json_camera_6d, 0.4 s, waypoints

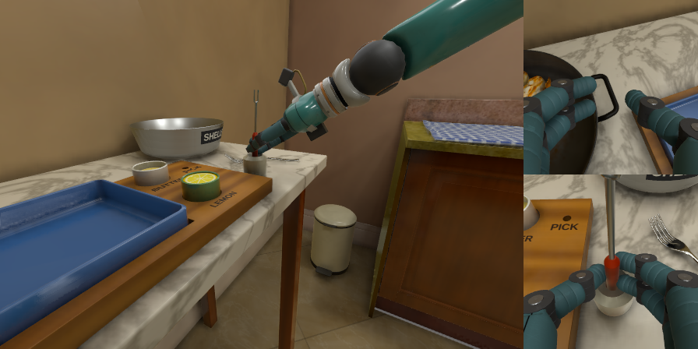R -10 -58 453, -75 40 53, 43 -31 85, 5, tips 0 -11 146, 12 10 146, -12 12 147. L -416 -47 -4, -48 40 78, 78 -23 59, 25, tips 0 22 146, 12 -21 147, -12 -21 147. Base. Head -46 20. Camera 1073, 0 -94 -34
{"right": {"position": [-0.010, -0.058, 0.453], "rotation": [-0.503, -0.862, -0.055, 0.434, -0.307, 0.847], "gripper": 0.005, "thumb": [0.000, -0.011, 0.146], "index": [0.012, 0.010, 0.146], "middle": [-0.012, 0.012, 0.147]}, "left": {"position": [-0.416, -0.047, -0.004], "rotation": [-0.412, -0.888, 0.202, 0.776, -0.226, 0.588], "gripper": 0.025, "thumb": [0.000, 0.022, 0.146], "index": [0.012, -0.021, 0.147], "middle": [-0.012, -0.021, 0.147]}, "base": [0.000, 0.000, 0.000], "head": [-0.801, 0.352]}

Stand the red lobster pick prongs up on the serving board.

{"right": {"position": [-0.021, -0.108, 0.434], "rotation": [-0.500, -0.864, -0.051, 0.442, -0.305, 0.843], "gripper": 0.000, "thumb": [0.000, -0.003, 0.143], "index": [0.012, 0.004, 0.144], "middle": [-0.012, 0.005, 0.144]}, "left": {"position": [-0.416, -0.047, -0.004], "rotation": [-0.412, -0.888, 0.202, 0.776, -0.226, 0.588], "gripper": 0.026, "thumb": [0.000, 0.022, 0.146], "index": [0.012, -0.021, 0.147], "middle": [-0.012, -0.021, 0.147]}, "base": [0.000, 0.000, 0.000], "head": [-0.800, 0.352]}
